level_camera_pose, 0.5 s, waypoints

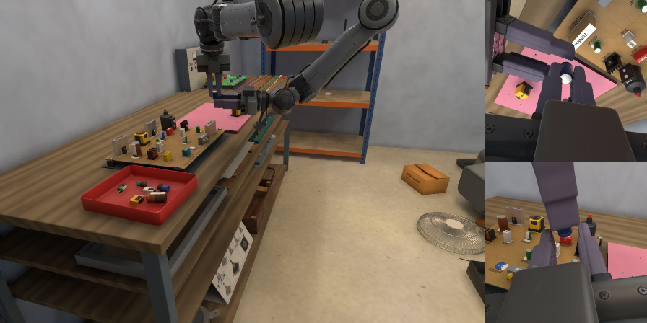R -84 228 948, -100 -5 2, 3 -25 97, 28. L -92 196 940, -3 97 25, -99 1 -15, 15. Base. Camera 1127, -1 43 90, 100 3 0
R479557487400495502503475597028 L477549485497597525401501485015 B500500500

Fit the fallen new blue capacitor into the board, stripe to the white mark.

R491558487400499502502477597028 L477547484497597525401500486000
